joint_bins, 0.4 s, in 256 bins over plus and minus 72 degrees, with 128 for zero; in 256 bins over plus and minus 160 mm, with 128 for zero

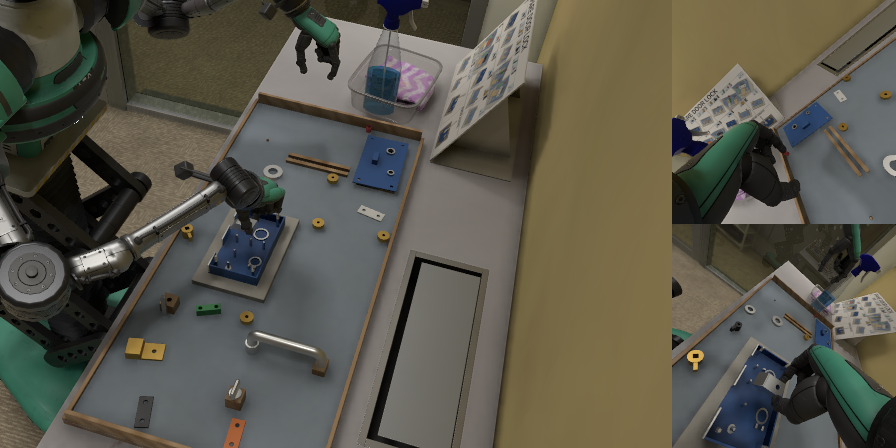R joints 63 39 -69 104 82 -63 -31, 437 -10 856, 1 -1 -100, 5 100 -1, 9, tips 15 29 124, 15 61 125, 6 45 63, -10 43 56, -22 42 51. L joints 5 45 21 125 48 -90 11, 442 377 950, 0 0 -100, -100 0 0, 28, tips 15 -17 124, 15 -76 125, 6 -43 74, -9 -40 66, -21 -39 59. Torso joints 245. Base. Camera 766 -883 1838, -13 68 -72, 96 27 8

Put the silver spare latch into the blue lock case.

127 120 121 127 123 131 128 0 128 128 128 128 128 128 128 128 128 128 128 128 128 128 128 128 128 128 128 128 128 128 74 128 128 128 128 128 128 128 128 128 128 128 128 128 128 128 129 128 128 128
